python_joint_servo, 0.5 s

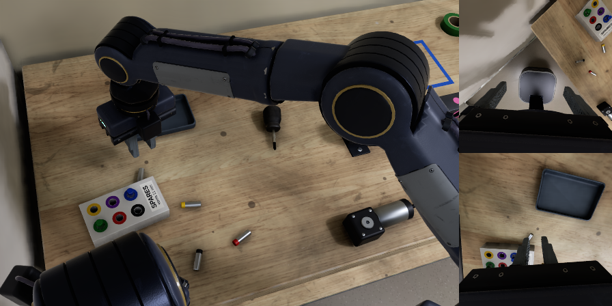R joints -2 59 -9 49 -13 72 28, 648 -241 920, 0 0 -100, -44 -90 0, 22. L joints -33 27 -5 88 -16 76 34, 442 58 1081, 0 0 -100, 0 -100 0, 110. Torso joints 520. Camera 373 96 1579, 18 -51 -84, -89 -45 9
right.servo_j([-0.041, 1.022, -0.151, 0.862, -0.232, 1.252, 0.494])
right.gripper.move(0.022)
left.servo_j([-0.574, 0.470, -0.081, 1.535, -0.279, 1.319, 0.593])
left.gripper.move(0.110)
torso.move(0.520)

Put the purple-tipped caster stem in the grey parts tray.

right.servo_j([-0.085, 1.062, -0.221, 0.901, -0.170, 1.184, 0.861])
